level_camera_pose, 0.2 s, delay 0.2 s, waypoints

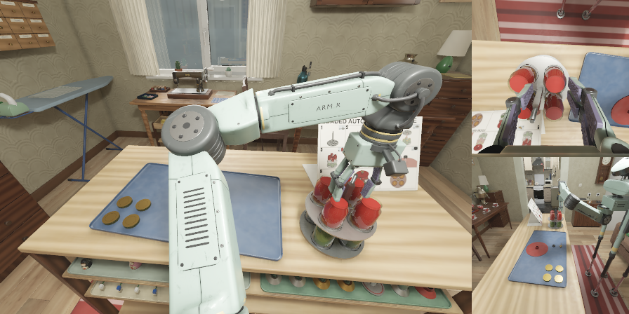R 280 326 328, 1 100 1, -100 1 4, 62. Base. Camera 558, 0 57 82, 100 0 0
R570582332501600501400501504062 B500500500

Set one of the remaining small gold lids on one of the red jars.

R528582331500600500400500505063 B499500500
